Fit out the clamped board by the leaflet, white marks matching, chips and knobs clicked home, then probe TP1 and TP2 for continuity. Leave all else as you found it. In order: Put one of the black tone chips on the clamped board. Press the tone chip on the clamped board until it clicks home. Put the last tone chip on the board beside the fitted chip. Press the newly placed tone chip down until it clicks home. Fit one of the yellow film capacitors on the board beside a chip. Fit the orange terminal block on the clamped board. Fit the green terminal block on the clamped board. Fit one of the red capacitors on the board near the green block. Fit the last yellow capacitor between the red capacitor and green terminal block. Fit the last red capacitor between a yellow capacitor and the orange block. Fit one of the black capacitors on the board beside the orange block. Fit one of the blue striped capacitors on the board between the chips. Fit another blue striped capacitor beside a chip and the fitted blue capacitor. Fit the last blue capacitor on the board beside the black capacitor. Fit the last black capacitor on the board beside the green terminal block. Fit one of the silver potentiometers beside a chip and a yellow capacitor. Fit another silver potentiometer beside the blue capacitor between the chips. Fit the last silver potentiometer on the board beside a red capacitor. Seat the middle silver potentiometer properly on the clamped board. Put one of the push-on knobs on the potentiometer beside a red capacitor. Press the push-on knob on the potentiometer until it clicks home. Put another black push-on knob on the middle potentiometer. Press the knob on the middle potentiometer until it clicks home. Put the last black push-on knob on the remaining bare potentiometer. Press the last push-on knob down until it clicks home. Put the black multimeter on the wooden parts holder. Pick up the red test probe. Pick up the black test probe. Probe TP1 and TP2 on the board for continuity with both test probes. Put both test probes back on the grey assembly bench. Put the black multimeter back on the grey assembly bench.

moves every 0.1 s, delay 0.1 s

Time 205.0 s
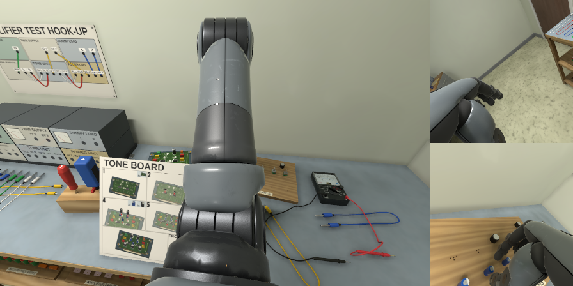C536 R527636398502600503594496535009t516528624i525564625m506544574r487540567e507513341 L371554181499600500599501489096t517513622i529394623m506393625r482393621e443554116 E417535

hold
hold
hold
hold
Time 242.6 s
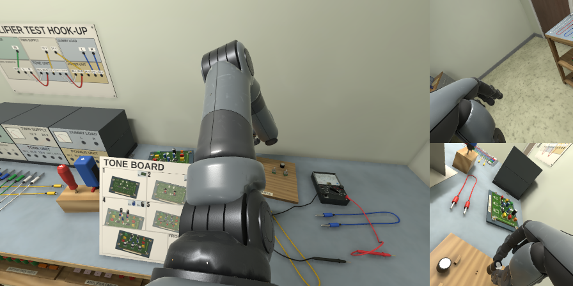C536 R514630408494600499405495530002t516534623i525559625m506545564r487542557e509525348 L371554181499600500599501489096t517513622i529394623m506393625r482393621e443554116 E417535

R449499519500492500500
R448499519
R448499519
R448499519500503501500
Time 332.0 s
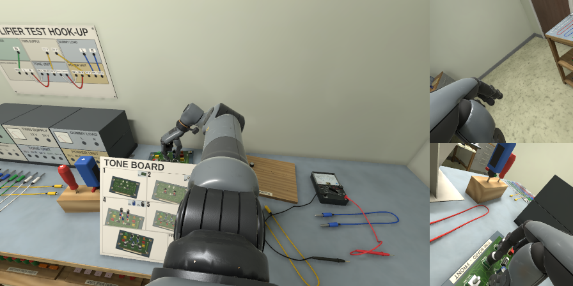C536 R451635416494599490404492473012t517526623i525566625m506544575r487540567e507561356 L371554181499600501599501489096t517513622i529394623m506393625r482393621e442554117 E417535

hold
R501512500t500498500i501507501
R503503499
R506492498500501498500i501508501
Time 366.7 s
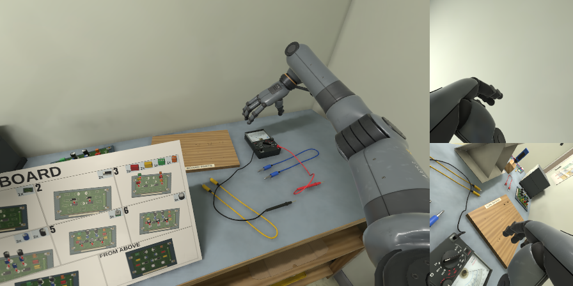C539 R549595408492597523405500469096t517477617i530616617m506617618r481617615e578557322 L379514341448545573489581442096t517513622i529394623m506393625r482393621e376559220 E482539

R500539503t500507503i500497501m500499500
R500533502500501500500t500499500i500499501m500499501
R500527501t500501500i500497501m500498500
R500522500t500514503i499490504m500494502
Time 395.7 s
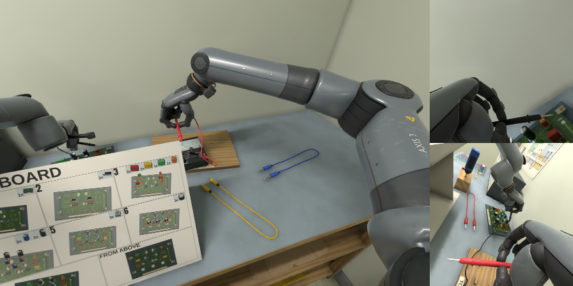C539 R470580370490600498401490508000t517535608i524553609m506544565r487542558e572540323 L379602378475593528544537418000t518465608i524448609m506456568r487458561e399525266 E482539

R464507519505518506500e480496504
R464508518505518507500
R464510517506518507500
R464513516506518507500
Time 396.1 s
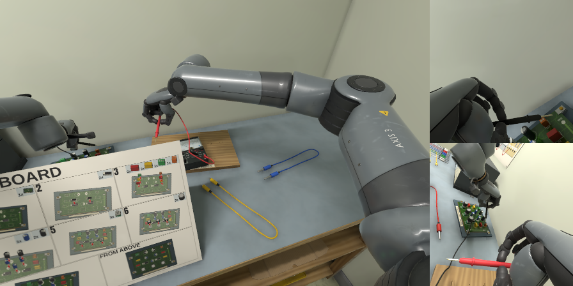C539 R453582378483598506408482533000t517535608i524553609m506544565r487542558e563539325 L379602378475593528544537418000t518465608i524448609m506456568r487458561e399525266 E482539

R463516513506517508500
R462520510507517509500
R462523507508516509500
R464525503508514509500
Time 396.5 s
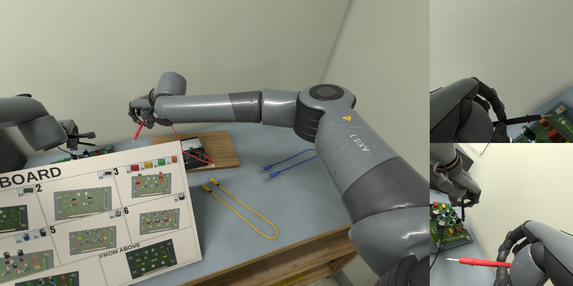C539 R437589384476595518422470554000t517535608i524553609m506544565r487542558e551546327 L379602378475593528544537418000t518465608i524448609m506456568r487458561e399525266 E482539

R466527500508513509500
R469528496508512509500
R474525494507509508500
R479521494506507507500
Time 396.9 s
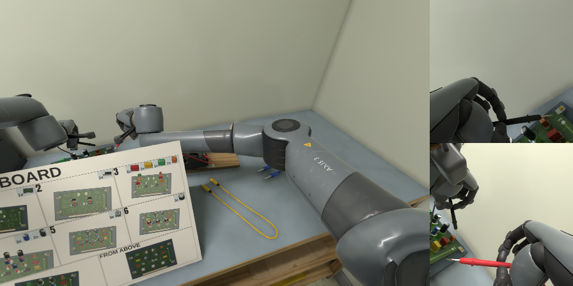C539 R422599385469590532438456565000t517535608i524553609m506544565r487542558e538564324 L379602378475593528544537418000t518465608i524448609m506456568r487458561e399525266 E482539

R486515495504505505500
R494508497
hold
R501500500501500500500t501503499i500498499m500500501r500500501
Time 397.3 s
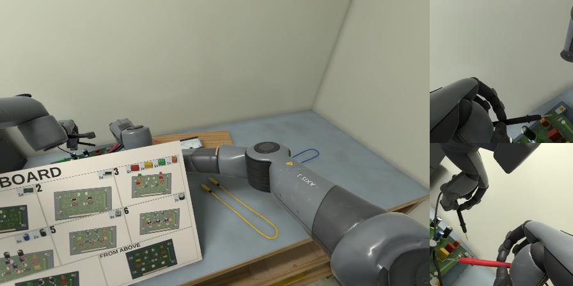C539 R416606384466586539447448567000t517535608i524553609m506544565r487542558e531573320 L379602378475593528544537418000t518465608i524448609m506456568r487458561e399525266 E482539

Rm500500502r500499502 L500500500
hold
Rm500500502
hold
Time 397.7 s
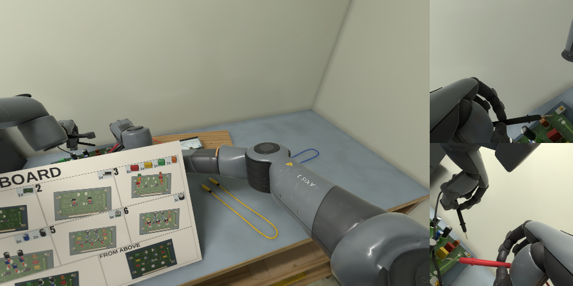C539 R416606384466585539447448567000t517534608i524553609m506544567r487541560e531573320 L379602378475593528544537418000t518465608i524448609m506456568r487458561e399525266 E482539

R498503503500498500500 L501500501500501502500
R495509509501496500500 L501501503499502504500
R492513513501495501500 L502502506498504506500
R491515514501495501500 L502503509498506508500
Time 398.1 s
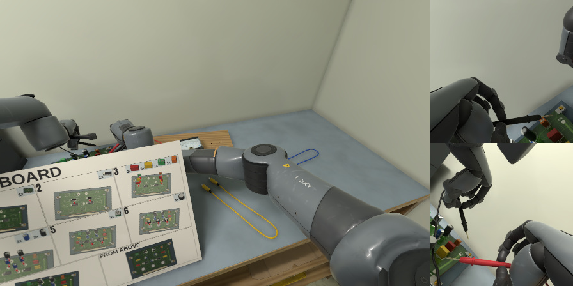C539 R414608386464585539444447564000t517534608i524553609m506544568r487541560e530574320 L379602379472592528540537417000t518465608i524448609m506456568r487458561e400525267 E482539

R494514511501496500500 L503503510498508510500e502508505
R498512505 L503503511498509511500e502510506
R499508501 L503503510498509511500
L503502510498508510500
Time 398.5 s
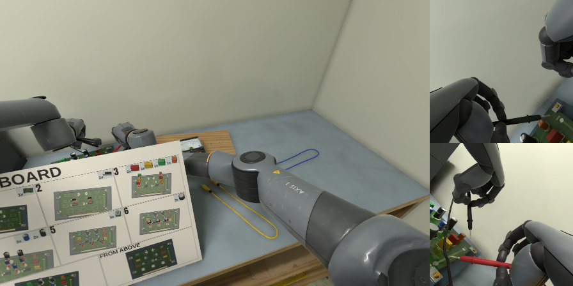C539 R412614390462585538442447561000t517534608i524553609m506544568r487541560e524576316 L380604384462588529524539411000t518465608i524448609m506456568r487458561e401528270 E482539

L503502508498506508500
R501500500 L502502506499505506500
L501501503499503504500
L500500501500501502500
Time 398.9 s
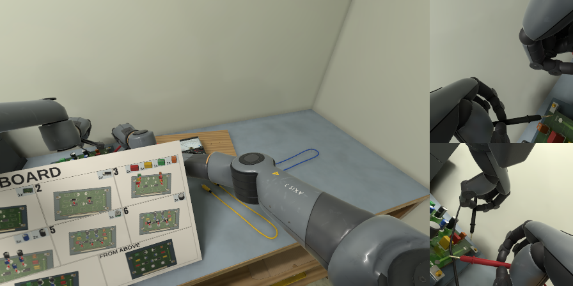C539 R412615390462584538442446561000t517534608i524553609m506544568r487541560e523577316 L381605387455584530512539409000t518465608i524448609m506456568r487458561e404530273 E482539

L500499500
hold
hold
hold
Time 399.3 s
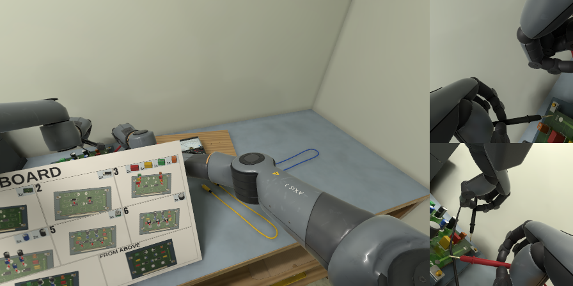C539 R412615390462584538442446561000t517534608i524553609m506544568r487541560e524577316 L380605387454584530511539409000t518465608i524448609m506456568r487458561e404530273 E482539

hold
L500500499
hold
hold
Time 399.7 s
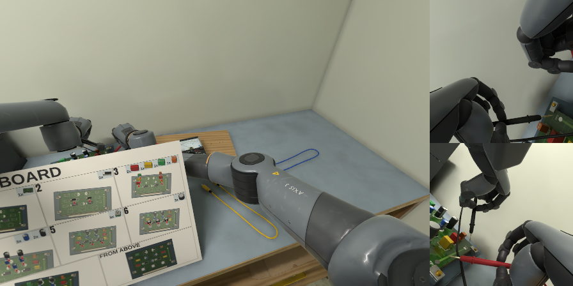C539 R412615390462584538442446561000t517534608i524553609m506544568r487541560e524577316 L380605387454584530511539409000t518465608i524448609m506456568r487458561e404530273 E482539

hold
L500500500
hold
hold
R503499494 L500505500
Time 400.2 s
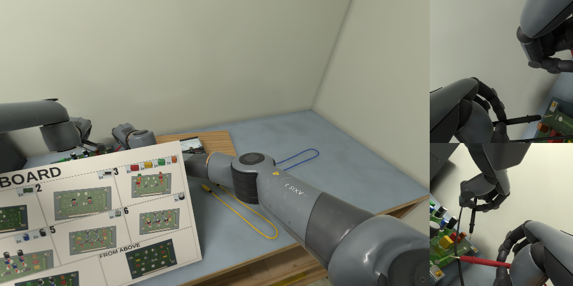C539 R412615390462584538442446561000t517534608i524553609m506544568r487541560e524577316 L380605387454584530511539409000t518465608i524448609m506456568r487458561e404530273 E482539

R506500488 L499510500
R505502491 L499510501
R500503498 L499506503
R497504502 L498505504
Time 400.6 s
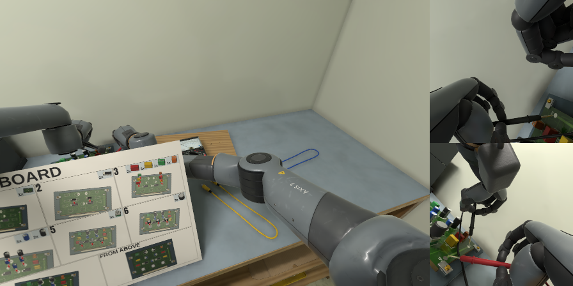C539 R414615387462584538442446561000t517534608i524553609m506544568r487541560e528578317 L380608387454584530511539409000t518465608i524448609m506456568r487458561e404532274 E482539

R496504503 L497504503
R498504502 L497503501
R500504501 L498503500
hold
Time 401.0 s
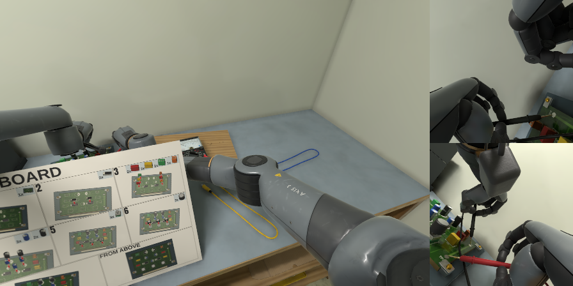C539 R413617388462584538442446561000t517534608i524553609m506544568r487541560e525579316 L379610388454584530511539409000t518465608i524448609m506456568r487458561e405534275 E482539

hold
hold
hold
hold
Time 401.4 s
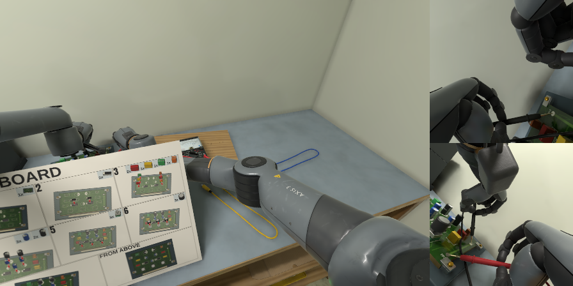C539 R413617388462584538442446561000t517534608i524553609m506544568r487541560e525579315 L379610388454584530511539409000t518465608i524448609m506456568r487458561e405535275 E482539

hold
hold
hold
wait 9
Le497503499
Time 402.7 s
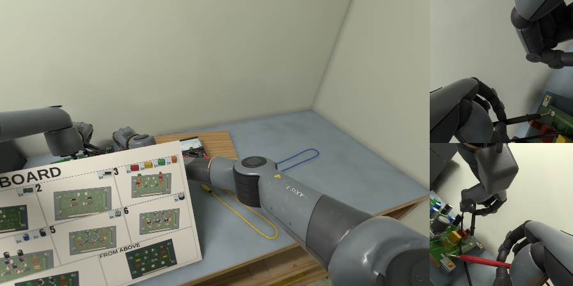C539 R413617388462584538442446561000t517534608i524553609m506544568r487541560e525579315 L379610388454584530511539409000t518465608i524448609m506456568r487458561e405535275 E482539

L500500500e492507495
Le488512494
Le487513491
L500500500e488514491
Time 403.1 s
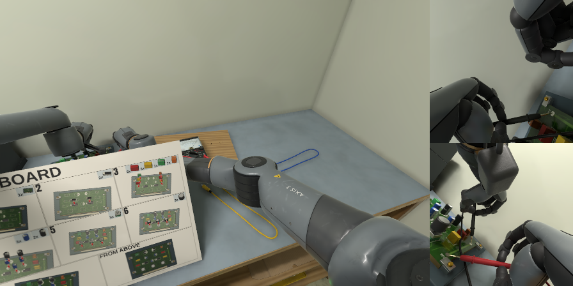C539 R413617388462584538442446561000t517534608i524553609m506544568r487541560e525579315 L379611388454584530511539409000t518465608i524448609m506456568r487458561e402537273 E482539

Le490514494
R501498500 L500498500e492511495
R501493499 L500493500e495503496
R502486497500502500500e507490507 L500486500e497495496
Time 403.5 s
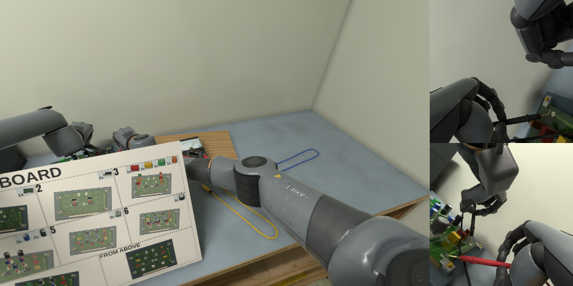C539 R413617388462584538442446561000t517534608i524553609m506544568r487541560e525579315 L379610388454584530511539409000t518465608i524448609m506456568r487458561e398543270 E482539

R506477492499504500500 L500477500
R513470491498504499500 L502473499
R521465496496500495500 L505471498
R529463501494495491500t501504498r500500501 L507472497500499499500
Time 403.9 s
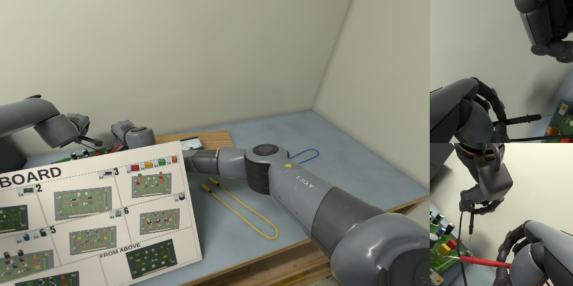C539 R417607385465586538444448565000t517534608i524553609m506544568r487541560e531574320 L379600388454583530511539409000t518465608i524448609m506456568r487458561e397539268 E482539

R536465503492490490500i500497499e536449516 L509474497
R539468501492486489500t501505498i500497498m500500499r500500499e537444511 L512475495500499499500
R540471498493484489500i500496498m500500498 L517476493500498499500
R540474494493484490500r500501498 L520476492500497499500
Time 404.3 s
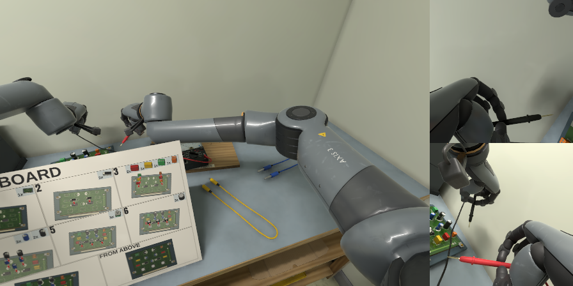C539 R432592385473593525427463558000t517535608i524553609m506544568r487541560e545554326 L384589386455584530513539409000t518465608i524448609m506456568r487458561e395533265 E482539

R539478491493484491500m500500498 L522477493
R539482488494483492500r500501499 L523479493500498499500
R538485485494482492500 L523480493500497499500
R537488483495482492500 L525481494500497499500
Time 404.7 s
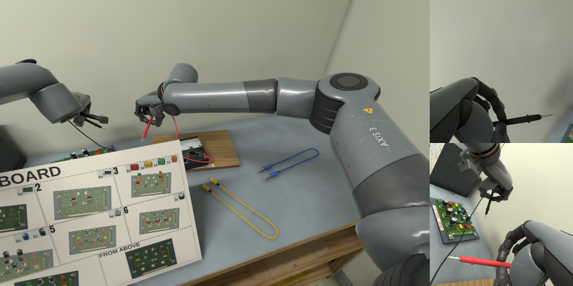C539 R449584381480597512412477541000t517535608i524553609m506544566r487542559e559538325 L393579383455585529517540410000t518465608i524448609m506456568r487458561e396527263 E482539

R537490482495481493500 L526484494500497499500
R537493483495481494500 L528485494500497499500
R537495482495481495500 L528486494500497499500
R537498482496481495500e520501494 L529487495500497498500
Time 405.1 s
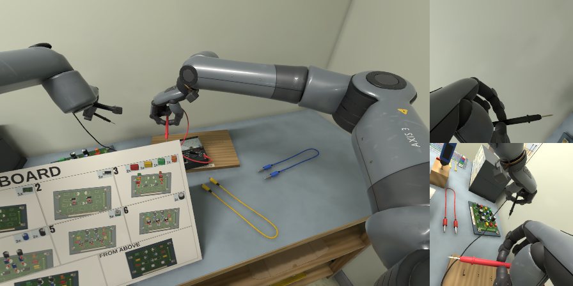C539 R465580373487599502402487516000t517535608i524553609m506544565r487543559e570537323 L405572380455585527522540411000t518465608i524448609m506456568r487458561e398523264 E482539

R537500483496481495500e516500495 L529489495500497498500
R537501484496481495500 L531491494500497499500
R537504485496481495500 L533492494499496499500
R537505485496481495500 L536493494499496498500
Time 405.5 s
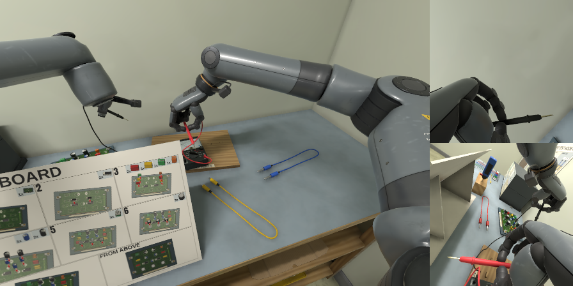C539 R481581365495600496401494489000t517535608i524553609m506544565r487543559e578538321 L418568378456586525527539412000t518465608i524448609m506456568r487458561e402520266 E482539

R537506485496481495500 L539495493499496497500
R538507486496481495500 L542496492499496497500
R538509487496481496500 L544498491499495497500
R538511488496482496500e510502495 L545500490499495497500
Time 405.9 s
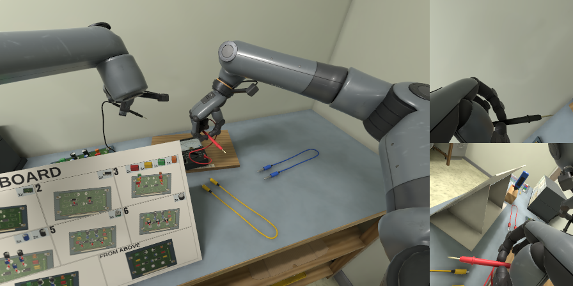C539 R498584358503600491408500462000t517535608i524553609m506544565r487543559e583540318 L435566375458588521534537413000t518465608i524448609m506456568r487458561e409517271 E482539

R538511489497482495500e508500496 L546503490499495496500
R538512489497481495500e508503496 L545506488499495495500
R538514490497481495500e507503496 L543508486499495495500
R538515492497481495500 L543510485499495494500
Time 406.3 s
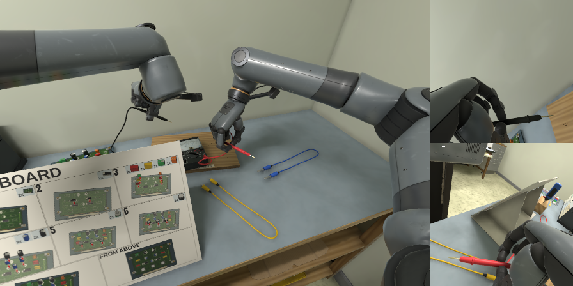C539 R514589353512599490422503438000t517535608i524553609m506544565r487543559e588541316 L455569370463591517543533416000t518465608i524448609m506456568r487458561e420516277 E482539

R539515493497481494500 L544513482498495493500e524500510
R540516494498482494500 L544515479498496492500e523498508
R540518494498482494500 L543517477499496491500
R540519494498481494500 L541520475499496490500
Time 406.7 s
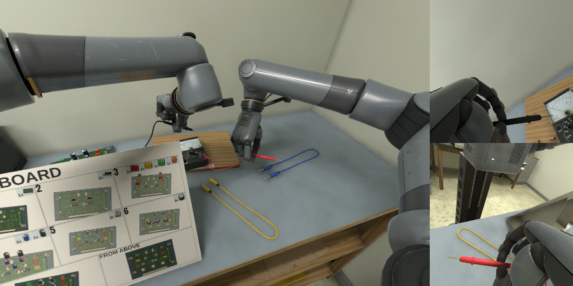C539 R532596351522597492442507419000t517535608i524553609m506544565r487543559e591542314 L474575361472595513552526418000t518465608i524448609m506456568r487458561e430517281 E482539

R540519496498481494500 L539521474499497489500
R541520497499482494500 L537522474499497488500
R541521497500482494500 L537524473499498488500
R540520497500483494500 L537525474500499488500
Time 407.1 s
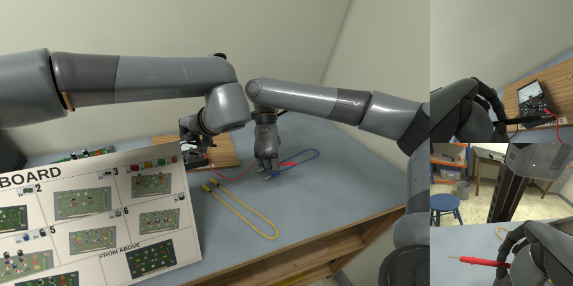C539 R550605349531595498467509406000t517535608i524553609m506544565r487543559e596544311 L492584350488599511559516421000t518465608i524448609m506456568r487458561e435520284 E482539

R534517497500486495500 L537526475500499487500
R527514498501488496500 L537527476501500487500
R522513499501490496500i500497499r500500499 L536528478501500487500
R520511499501491496500t501504498 L537529480501500487500
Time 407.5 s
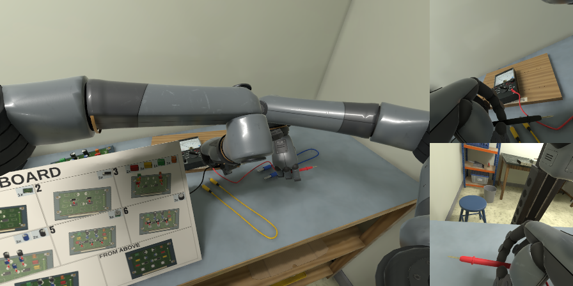C539 R564612349537593506488511401000t517535608i524553609m506544565r487543559e600545307 L509596340506599512562506422000t518465608i524448609m506456568r487458561e439526287 E482539

R518510498500492497500i500498499m500500501r500499501 L539530482501501487500
R517510498500494497500m500500502r500499502 L540530484502501488500
R516510499501494497500e504498496 L539530486502501488500
R514509499501494498500m500500502r500500502 L539530488502502488500
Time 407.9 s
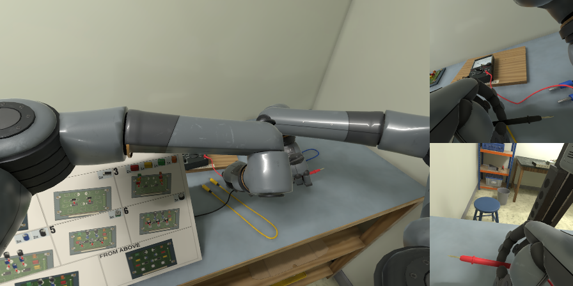C539 R572617348541591511499512401000t517535608i524553609m506544567r487542559e603546305 L527609333524596514561496421000t518465608i524448609m506456568r487458561e446535290 E482539

R510509499501496498500 L539530490502502489500
R506511499 L536528493502502490500i500504498r500500499e520528501
R504513500500499499500 L529523498502501493500t501496498m500500499e517527500
R503513500 L521518501501500496500m500500498r500500498e514521499
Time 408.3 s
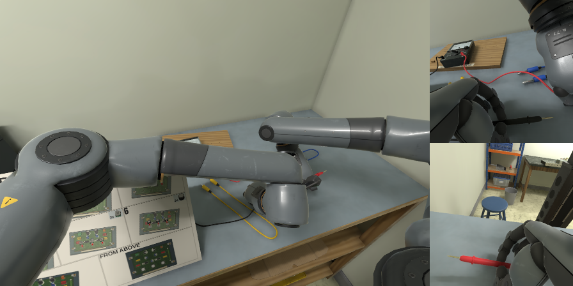C539 R576621348542590514504513401000t517535608i524553609m506544568r487542561e604546304 L543622329539591515558489419000t518465608i524448609m506456568r487458561e455545291 E482539

R501512500 L513513502501500498500
R500512499 L506510502m500500498
R499510499 L502508501t501497499i500503498m500500499
R499507500 L500506501m500500501r500500501
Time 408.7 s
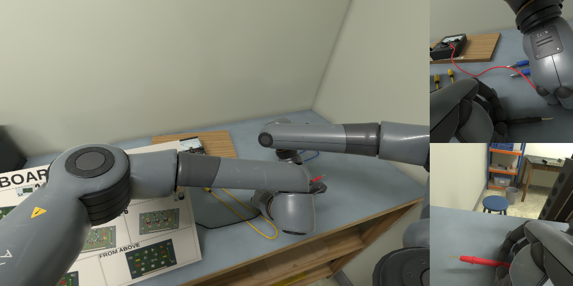C539 R576627348542590514505513401000t517535608i524553609m506544568r487542561e604549305 L548627330541590516558488419000t517465608i524448609m506456566r487458559e461552291 E482539

R500505500 Lm500500502
R500504500 Lr500500502
hold
hold
